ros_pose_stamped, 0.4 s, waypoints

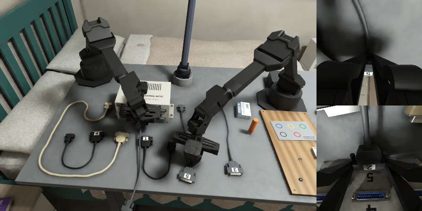R 342 -115 32, -44 -8 -89, 17 -99 0, 54. L 491 107 15, 34 -5 -94, 12 99 -1, 8. Camera 908 94 676, -71 -18 -69, -24 97 0
right_pose: {position: {x: 0.3418, y: -0.1147, z: 0.0324}, orientation: {x: 0.970, y: 0.083, z: -0.229, w: 0.021}}
right_gripper: {position: 0.0540}
left_pose: {position: {x: 0.4914, y: 0.1070, z: 0.0154}, orientation: {x: 0.061, y: 0.982, z: -0.014, w: 0.176}}
left_gripper: {position: 0.0076}

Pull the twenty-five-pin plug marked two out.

right_pose: {position: {x: 0.3527, y: -0.1145, z: 0.0333}, orientation: {x: 0.974, y: 0.078, z: -0.213, w: 0.015}}
right_gripper: {position: 0.0440}
left_pose: {position: {x: 0.4914, y: 0.1070, z: 0.0153}, orientation: {x: 0.061, y: 0.982, z: -0.014, w: 0.176}}
left_gripper: {position: 0.0000}
